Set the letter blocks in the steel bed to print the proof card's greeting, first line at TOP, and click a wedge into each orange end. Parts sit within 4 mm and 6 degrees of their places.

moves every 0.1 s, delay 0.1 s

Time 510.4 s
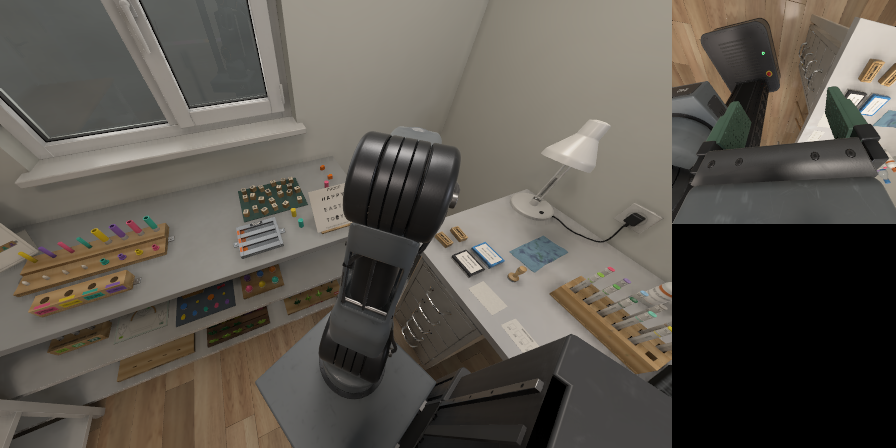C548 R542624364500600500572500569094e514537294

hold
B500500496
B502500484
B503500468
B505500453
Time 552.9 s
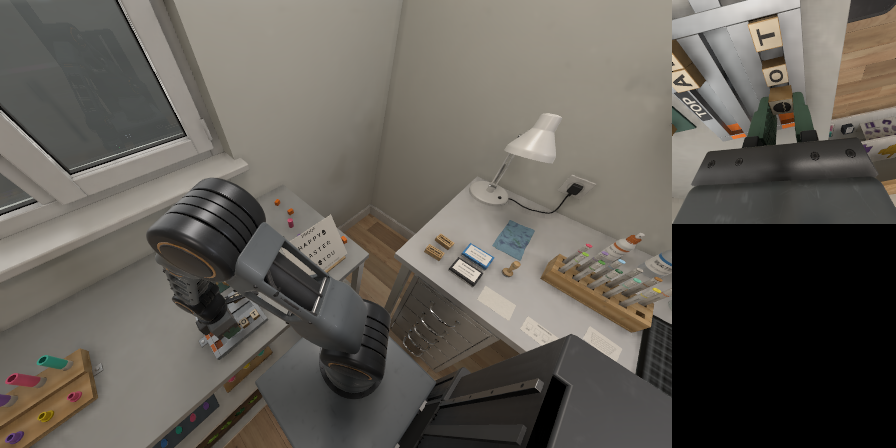C548 R422675299509599492569488428023e461552292

R501506501
R500504501
R499502502501500500500
R499502502502500501500
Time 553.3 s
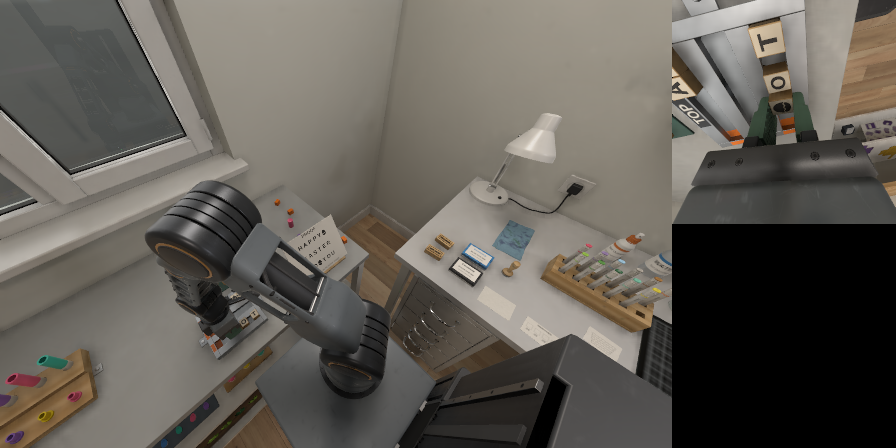C548 R422677300509599492569488428023e459553292

R500503501503500503500
R501505501505500504500
R501505501506500505500
R502504501505500505500
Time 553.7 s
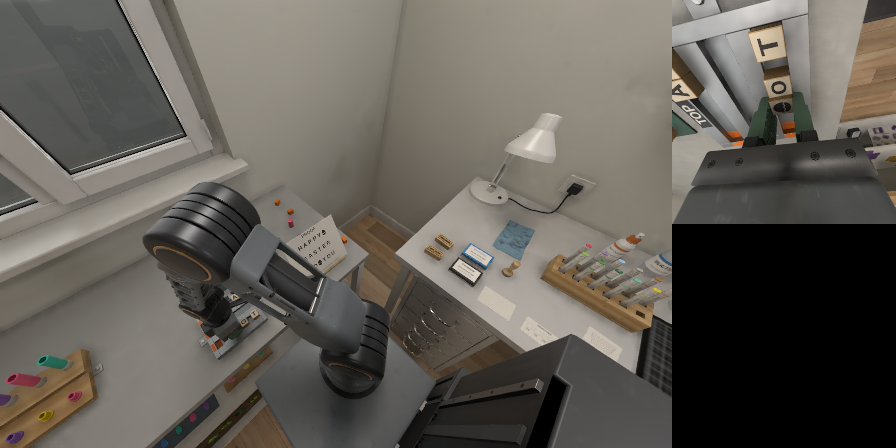C548 R423679300504600498569495428023e459553292

R503502502
R505501504
R506500505
R506500505
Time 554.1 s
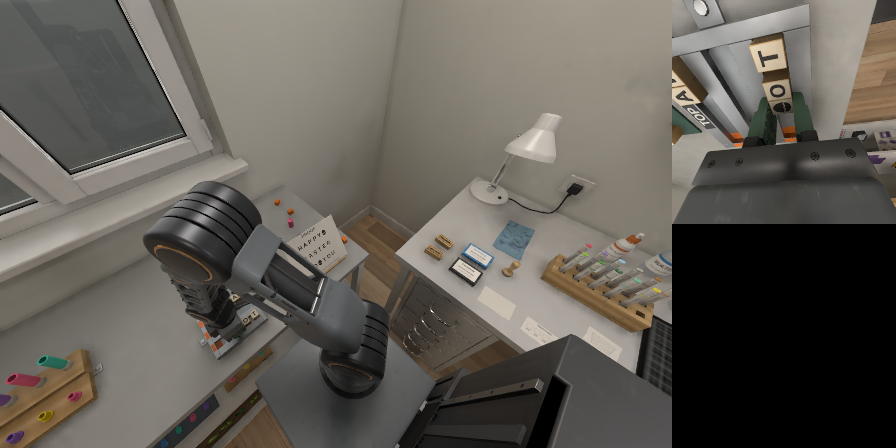C548 R424679301501600501569500428023e459553291

hold
R501500501
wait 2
R500500500500500500510
R500500500500500500507
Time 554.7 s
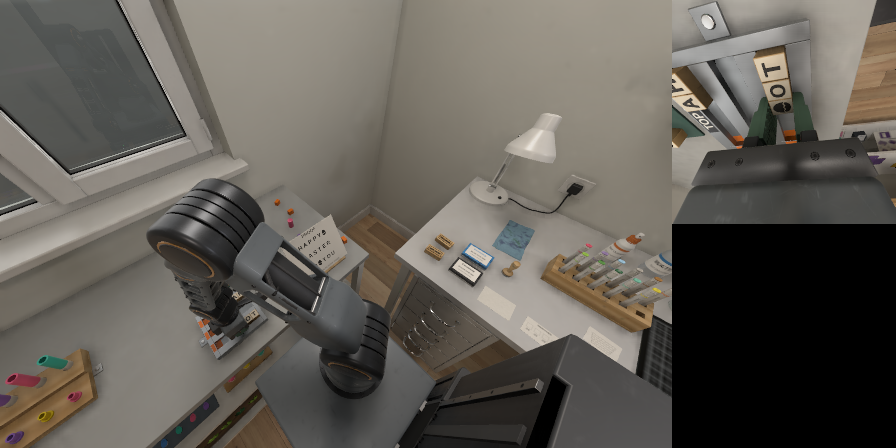C548 R426679302501600501569500428023e460552292

hold
hold
hold
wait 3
R500492500
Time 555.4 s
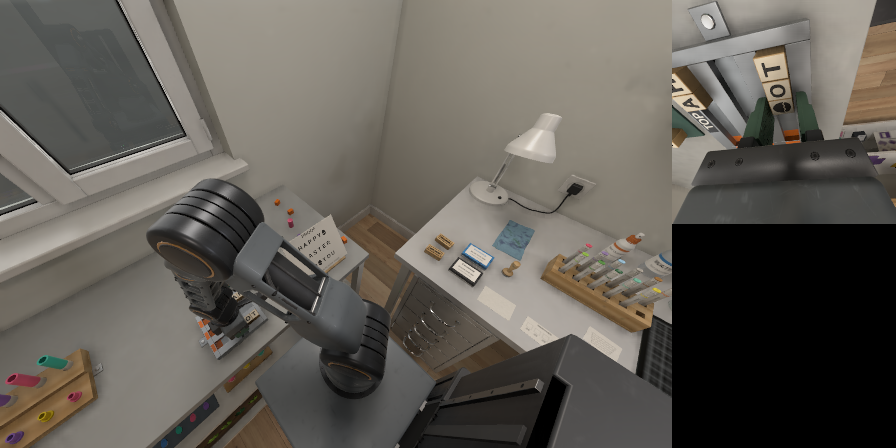C548 R426679302501600501569500428030e460552292

R500485500
R501484500
R500485501500499500500
R498489507500495500500
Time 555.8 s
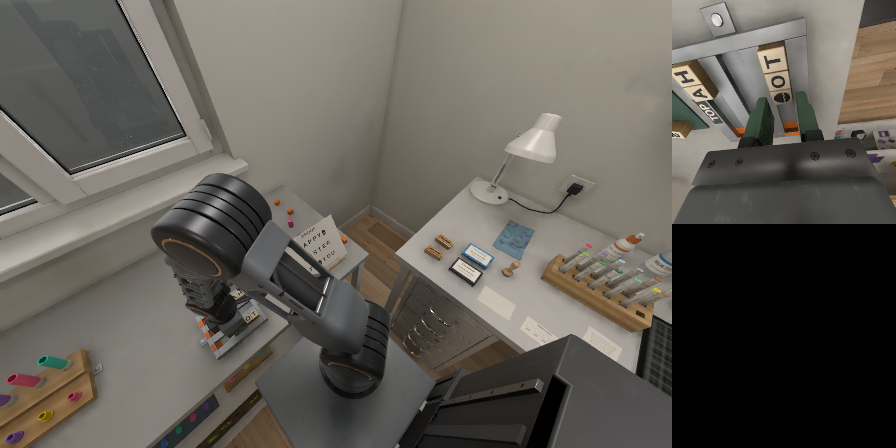C548 R426674302501600501569500428030e464549291

R495493515500489500500
R491497527500480500500
R488500537500472500500
R485500546500466500500
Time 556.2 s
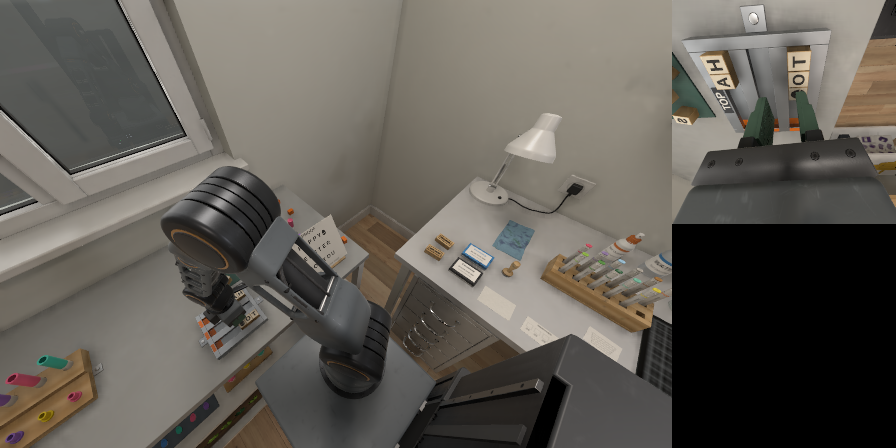C548 R423671309501600501581500441030e466549294

R484500551500462500500
R484500553500461500500
R483500553500460500500
R483501553500459500500
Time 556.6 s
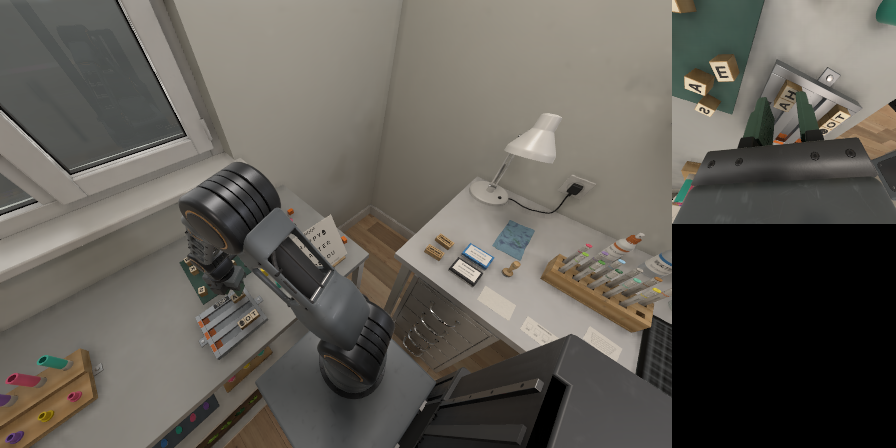C548 R416671331500600501600500493030e463555304

R483503553501460500500
R482504554501460500500
R483506552500460500500
R486507545500466500500
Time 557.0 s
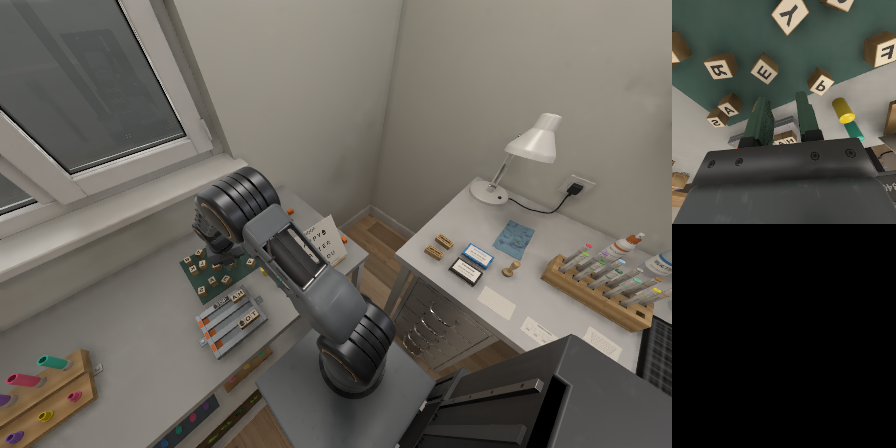C548 R408672355500600500585500552030e459565316

R488507536501472500500
R491506525501481500500
R495504514500489501500
R498501506500494501500
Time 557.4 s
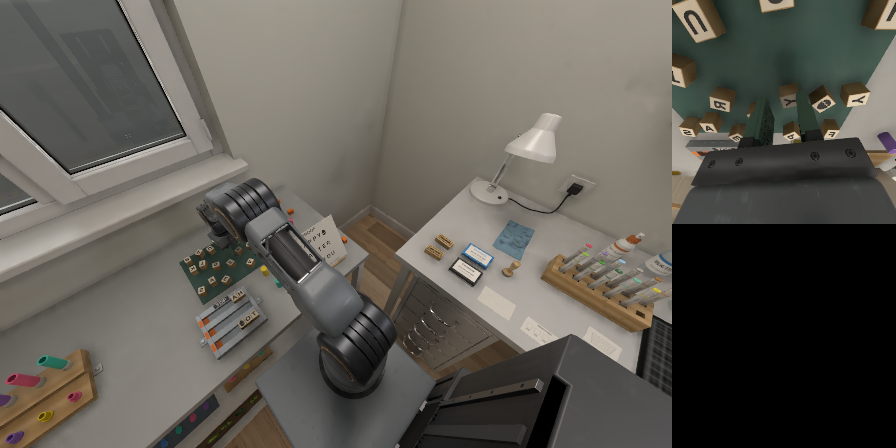C548 R403675371500600500556500583030e456577325

hold
hold
R500505500500501499500
R500510500
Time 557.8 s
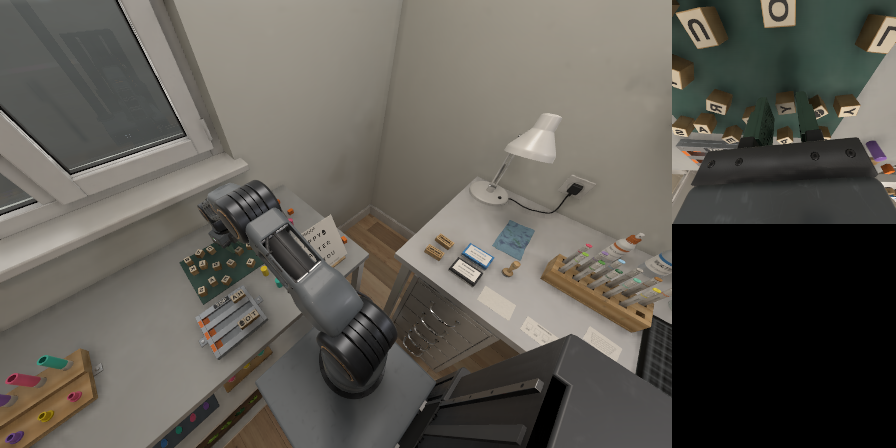C548 R403675373500600500551500586030e456578326

R500511500
R500509500501500500489
R500507500
R499504500
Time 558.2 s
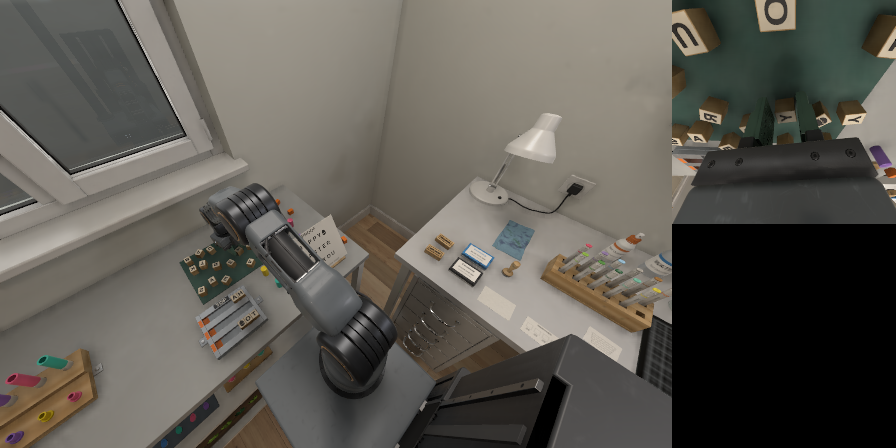C548 R403680373501600501552499585030e455581326

hold
hold
hold
hold
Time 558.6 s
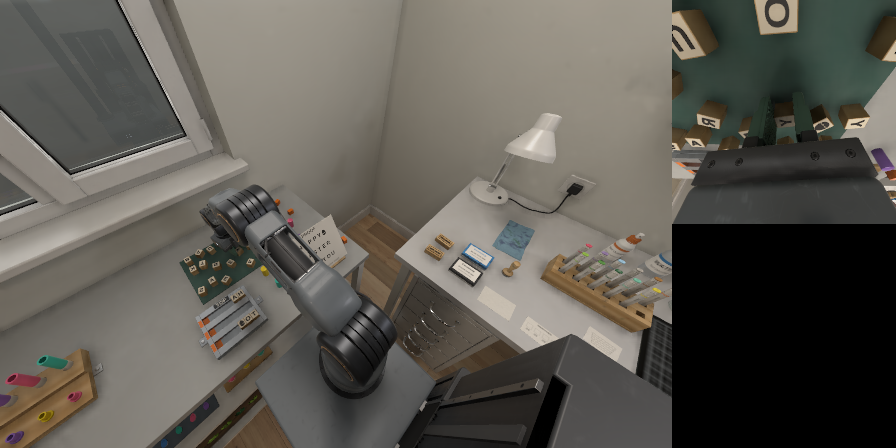C548 R402681373501600501552499585023e454582326

hold
R501493500
R501485500
R500480500
R500479499499501500500
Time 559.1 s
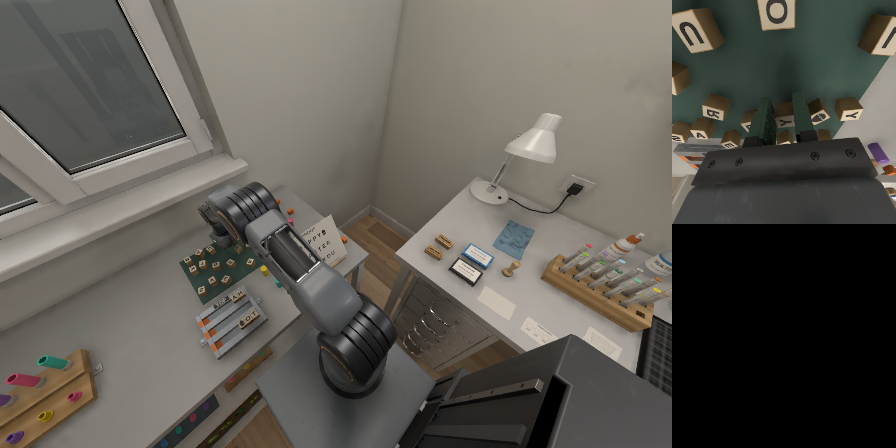C548 R403676373500600501552499585023e455580326

R502482493499506500500
R504487484499511499500
R507491472499519499500
R509495461499527498500
